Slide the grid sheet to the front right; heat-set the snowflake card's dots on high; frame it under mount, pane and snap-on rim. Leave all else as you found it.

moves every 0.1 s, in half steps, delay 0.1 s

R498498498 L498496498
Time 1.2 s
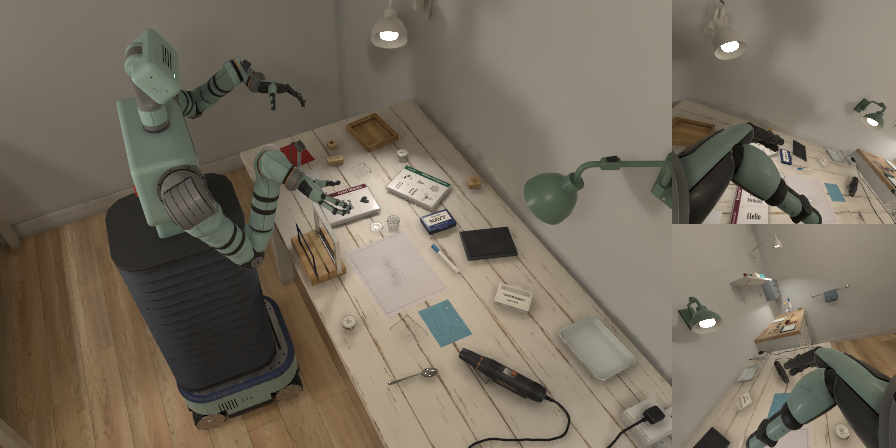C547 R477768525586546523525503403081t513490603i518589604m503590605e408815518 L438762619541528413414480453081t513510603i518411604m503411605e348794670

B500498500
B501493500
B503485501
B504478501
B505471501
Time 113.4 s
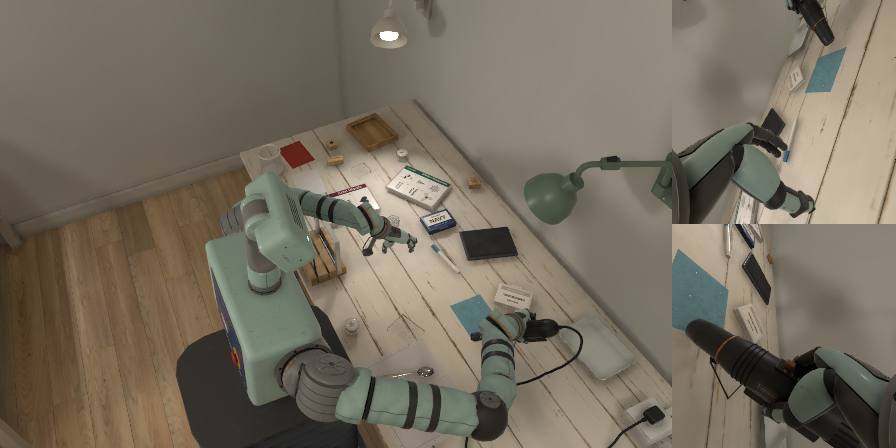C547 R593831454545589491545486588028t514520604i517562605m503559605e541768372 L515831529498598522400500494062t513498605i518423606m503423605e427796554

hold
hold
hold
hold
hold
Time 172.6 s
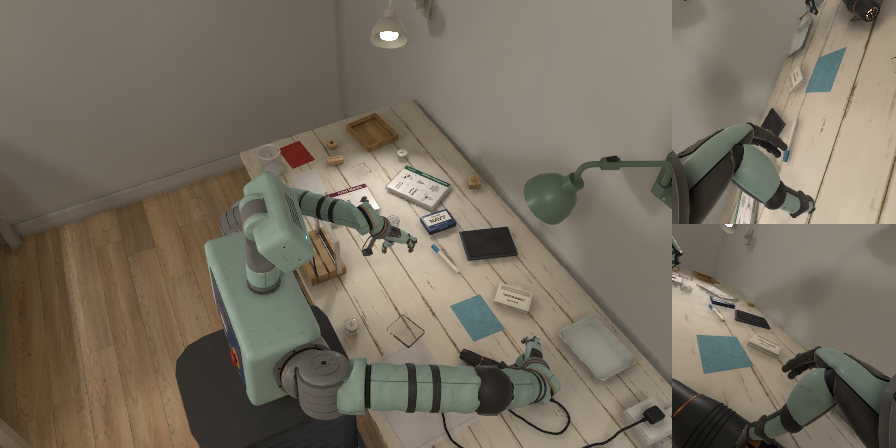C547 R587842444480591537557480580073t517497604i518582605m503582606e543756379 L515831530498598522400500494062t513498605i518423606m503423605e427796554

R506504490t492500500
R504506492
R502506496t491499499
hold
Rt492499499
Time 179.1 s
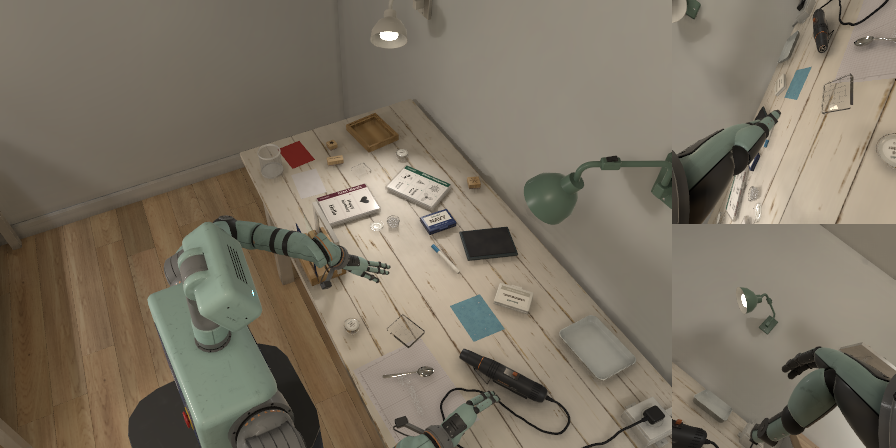C547 R545794387561564548560424525073t513497604i518582605m503582606e476796295 L484831504497597522401500485025t548413563i523379581m504372586e395796522

Lt497499500
hold
Lt499500500
Lt501500500
hold
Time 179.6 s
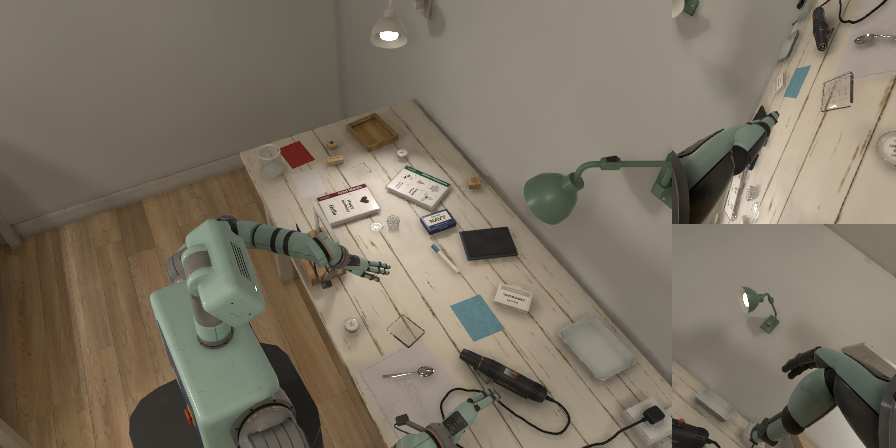C547 R546794388561564547560424526073t513497604i518582605m503582606e476796294 L485831506496597522401500485024t545412563i523379581m504372586e395796522

Lt501500500
hold
Lt501500500
hold
L512498494498500500500t499500500
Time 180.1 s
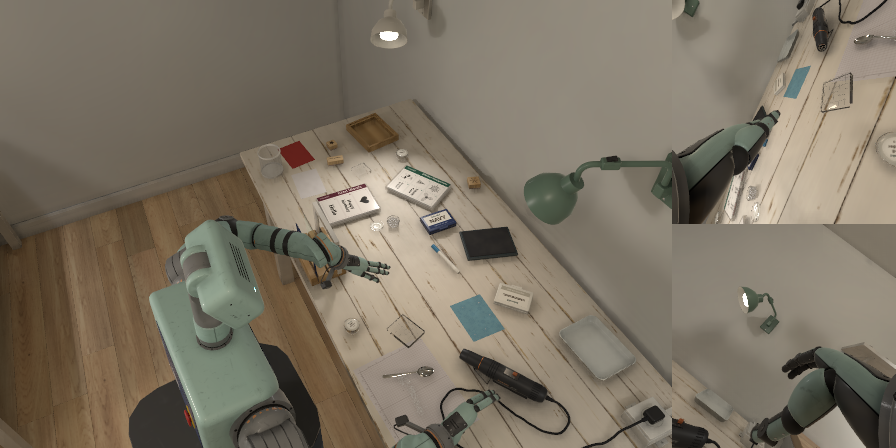C547 R546794389561564547560424526073t513497604i518582605m503582606e476796295 L485831506496598522401500485025t547413563i523379581m504372586e395796522

L534502489496498502500t498499500
L561506484494496502500t497499500
L583510481490494502500t496498500
L591512477490494502500t499500500
L591512475492496502500t501500500
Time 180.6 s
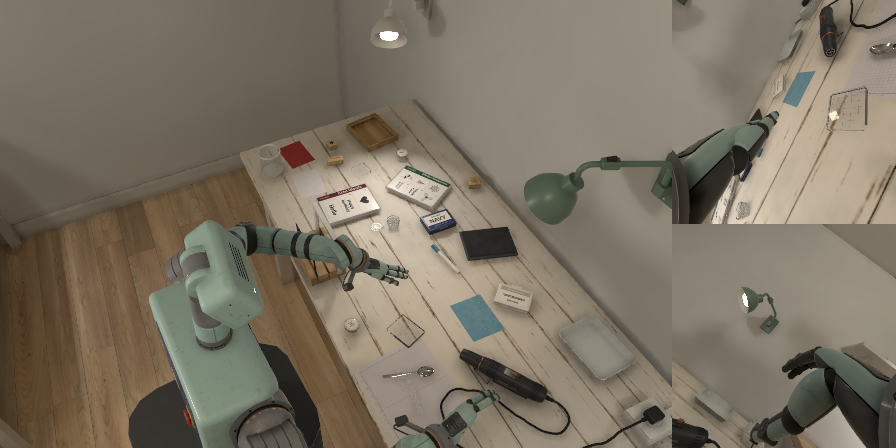C547 R546794389561564547560424526073t513497604i518582605m503582606e476796295 L503835501493599514402496482024t545412563i523379581m504372586e414799516

L589514475494496500500t505502500
L587518473498496498500t504501500
L587520473502496496500t501500500
L587524475504498496500
L587528475508498496500t498499500
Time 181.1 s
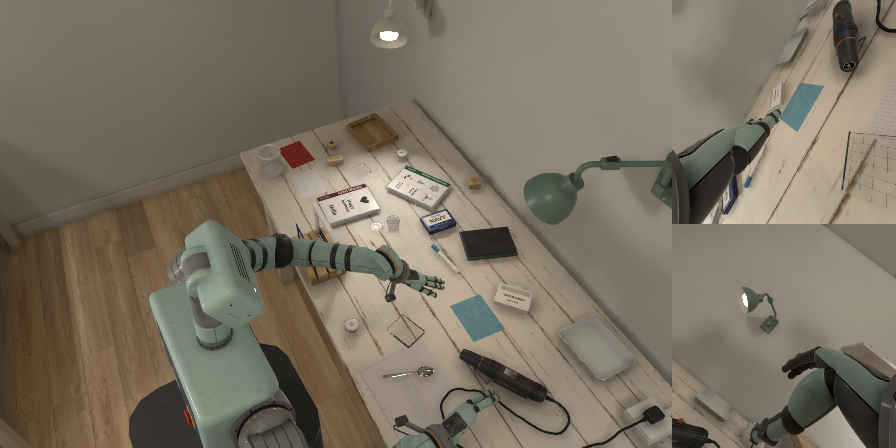C547 R546794388561564547560424526073t513497604i518582605m503582606e476796294 L528841494492599512403495478025t548413562i523379581m504372586e437798503

L585532475512500494500
L577534477510500494500t497499500
L567538478510500494500t498500500
L545542486508500494500t501500500
L522544493504500496500
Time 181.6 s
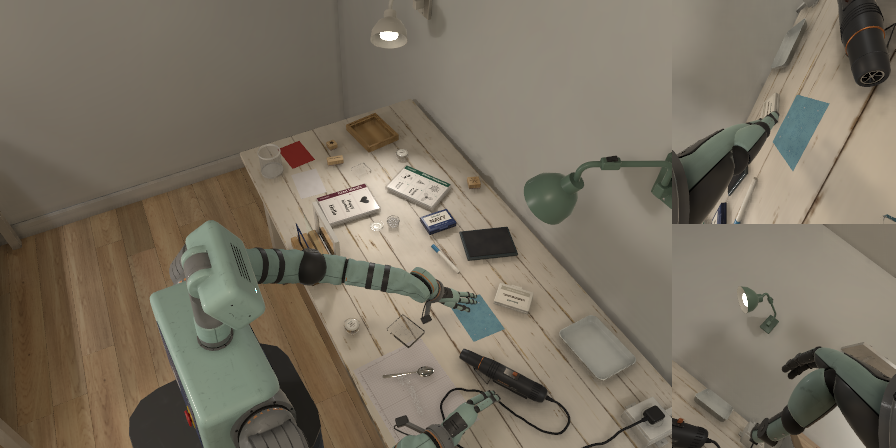C547 R546794388561564547560424526073t513497604i518582605m503582606e476796294 L548852488494598521403499477024t545412562i523379581m504372586e456791482

L508540498t501500500
L498528502
L496514502
L496504502t501500500
hold
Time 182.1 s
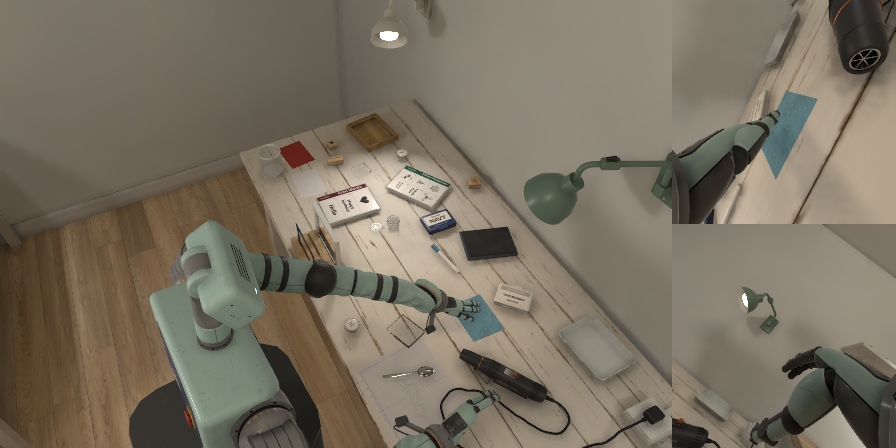C547 R546794388561564547560424526073t513497604i518582605m503582606e476796294 L549859488495598521403500477025t547413562i523379581m504372586e460788473

hold
hold
Lt499500500
L490498500
L476506501
